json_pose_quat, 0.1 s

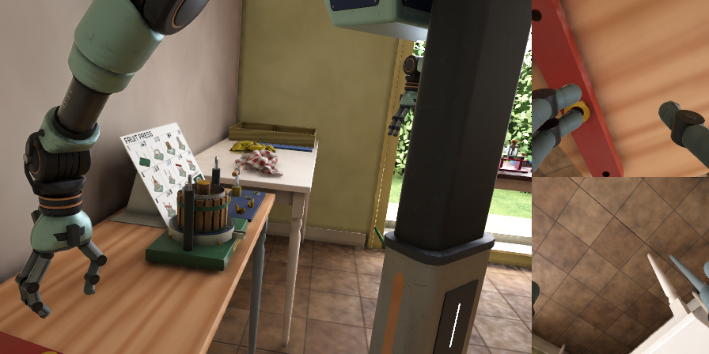R 424 -590 1067, 0 0 -100, 0 100 0, 126, tips 0 -75 146, 12 74 147, -12 74 147. L 168 584 855, 0 1 -100, 31 -95 -1, 61, tips 0 40 145, 12 -39 147, -12 -38 147. Base. Camera -475 652 1228, 79 -55 -25, -56 -83 7
{"right": {"position": [0.424, -0.590, 1.067], "rotation": [0.001, 0.000, -1.000, -0.001], "gripper": 0.126, "thumb": [0.000, -0.075, 0.146], "index": [0.012, 0.074, 0.147], "middle": [-0.012, 0.074, 0.147]}, "left": {"position": [0.168, 0.584, 0.855], "rotation": [0.005, -0.987, -0.159, 0.001], "gripper": 0.061, "thumb": [0.000, 0.040, 0.145], "index": [0.012, -0.039, 0.147], "middle": [-0.012, -0.038, 0.147]}, "base": [0.000, 0.000, 0.000]}

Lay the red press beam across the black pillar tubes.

{"right": {"position": [0.425, -0.590, 1.066]}, "left": {"position": [0.136, 0.607, 0.840], "rotation": [0.000, -0.964, -0.268, -0.001], "gripper": 0.062, "middle": [-0.012, -0.039, 0.147]}}
